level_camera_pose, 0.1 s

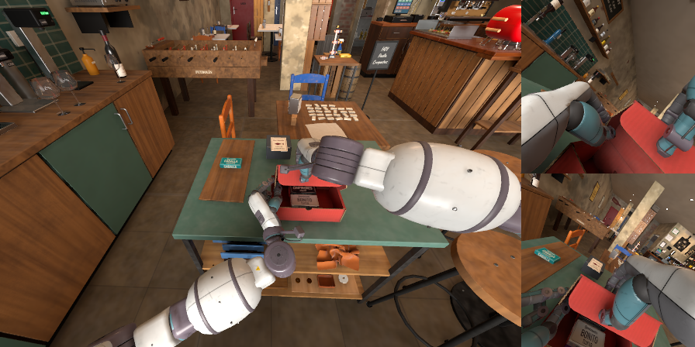R 135 419 474, 1 96 28, 4 -28 96, 37, tips 21 29 153, 30 85 154, 6 87 154. L 45 488 481, 39 5 92, 87 29 -39, 0, tips 23 -46 153, 26 -67 156, 9 -56 79. Head 15 42. Camera 1404, 0 67 74, 100 0 0
R534605369501596528504472596037t500500500i500500500m500500500 L511622370539505592587529461000t500500500i500500500m500500500 E500500

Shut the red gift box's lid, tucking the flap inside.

R534605369501596528504472596033t501504500i500499500m500499499 L511623370539506592587530461000t498497499i500504499
